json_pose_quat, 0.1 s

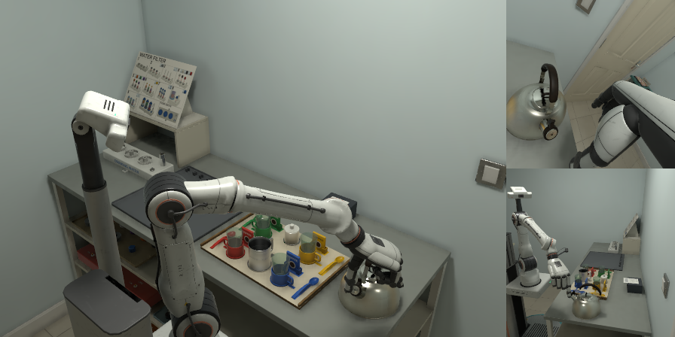R 475 -286 182, 1 -3 -100, 73 -68 3, 86, tips 21 -7 176, 21 139 179, 9 62 105, -14 57 94, -30 55 85. Base. Camera -511 -709 1113, 66 58 -48, 66 -75 -1
{"arm": {"position": [0.475, -0.286, 0.182], "rotation": [0.015, 0.918, 0.397, 0.000], "gripper": 0.086, "thumb": [0.021, -0.007, 0.176], "index": [0.021, 0.139, 0.179], "middle": [0.009, 0.062, 0.105], "ring": [-0.014, 0.057, 0.094], "little": [-0.030, 0.055, 0.085]}, "base": [0.000, 0.000, 0.000]}

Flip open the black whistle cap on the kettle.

{"arm": {"position": [0.478, -0.272, 0.181], "rotation": [0.012, 0.944, 0.328, -0.004], "gripper": 0.072, "thumb": [0.021, 0.005, 0.176], "index": [0.021, 0.131, 0.178], "little": [-0.030, 0.055, 0.084]}}
